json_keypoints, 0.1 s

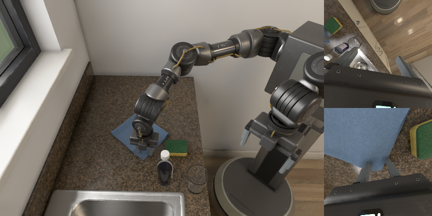R 645 -393 16, 2 -3 -100, -61 79 -4, 44. L 527 -3 308, 0 0 -100, 0 100 0, 110. Camera 974 50 850, -49 -50 -72, -72 69 1
{"right": {"points": [642.0, -389.4, 135.6, 664.5, -418.7, 17.0, 625.3, -368.1, 14.4]}, "left": {"points": [526.5, -2.8, 428.3, 526.7, 62.2, 308.3, 526.6, -67.8, 308.3]}}

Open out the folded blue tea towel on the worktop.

{"right": {"points": [647.4, -396.0, 132.4, 674.0, -430.8, 13.7, 625.0, -367.7, 11.2]}, "left": {"points": [527.6, -3.6, 427.8, 527.6, 61.5, 307.8, 527.6, -68.5, 307.8]}}
